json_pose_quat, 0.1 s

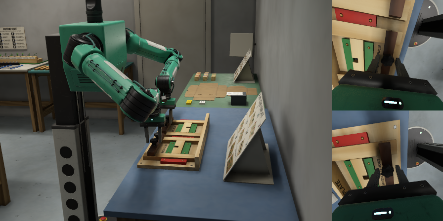R 330 -113 83, 1 0 -100, -100 -5 -1, 46. L 332 164 84, 0 0 -100, -100 3 0, 46. Base. Camera 679 -1617 681, -18 94 -29, 98 18 -3
{"right": {"position": [0.330, -0.113, 0.083], "rotation": [0.005, -0.725, 0.689, -0.002], "gripper": 0.046}, "left": {"position": [0.332, 0.164, 0.084], "rotation": [0.002, 0.698, -0.716, 0.001], "gripper": 0.046}, "base": [0.000, 0.000, 0.000]}

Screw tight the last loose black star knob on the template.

{"right": {"rotation": [0.002, -0.880, 0.474, -0.003]}, "left": {"position": [0.332, 0.164, 0.083], "rotation": [0.002, 0.862, -0.508, 0.002]}}
